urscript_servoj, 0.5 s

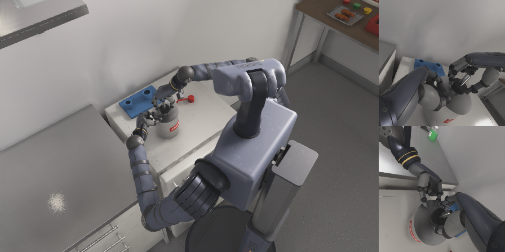R joints 55 49 -60 114 57 -66 24, 519 -140 176, 0 2 -100, 82 57 1, 39, tips 15 20 124, 24 74 125, 6 75 125, -10 41 57, -22 41 51. L joints 25 12 -36 93 60 -43 37, 529 -91 150, -19 -88 -44, -98 22 -2, 12, tips 20 -25 124, 18 -61 123, 6 -44 72, -10 -41 64, -21 -39 58. Torso joints 790. Base. Camera -149 509 1220, 39 -48 -79, -80 -60 -3
servoj([0.9569, 0.8553, -1.0411, 1.9922, 0.9880, -1.1527, 0.4230]) # right
rq_move(151) # right
set_thumb([0.015, 0.020, 0.124]) # right
set_index([0.024, 0.074, 0.125]) # right
set_middle([0.006, 0.075, 0.125]) # right
set_ring([-0.010, 0.041, 0.057]) # right
set_little([-0.022, 0.041, 0.051]) # right
servoj([0.4325, 0.2177, -0.6250, 1.6237, 1.0510, -0.7582, 0.6381]) # left
rq_move(223) # left
set_thumb([0.020, -0.025, 0.124]) # left
set_index([0.018, -0.061, 0.123]) # left
set_middle([0.006, -0.044, 0.072]) # left
set_ring([-0.010, -0.041, 0.064]) # left
set_little([-0.021, -0.039, 0.058]) # left
set_torso([0.790])
set_base([0.000, 0.000, 0.0000])

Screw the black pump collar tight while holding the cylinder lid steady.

servoj([0.9297, 0.6449, -1.0490, 2.0522, 0.5217, -1.7188, 1.2895]) # right
rq_move(188) # right
set_thumb([0.015, 0.019, 0.124]) # right
set_index([0.024, 0.075, 0.125]) # right
set_middle([0.006, 0.076, 0.125]) # right
set_ring([-0.010, 0.041, 0.056]) # right
set_little([-0.021, 0.041, 0.051]) # right
servoj([0.4329, 0.2139, -0.6327, 1.6017, 1.0415, -0.7618, 0.6333]) # left
rq_move(202) # left
set_thumb([0.015, -0.023, 0.124]) # left
set_index([0.015, -0.071, 0.125]) # left
set_ring([-0.010, -0.041, 0.063]) # left
set_little([-0.021, -0.039, 0.057]) # left
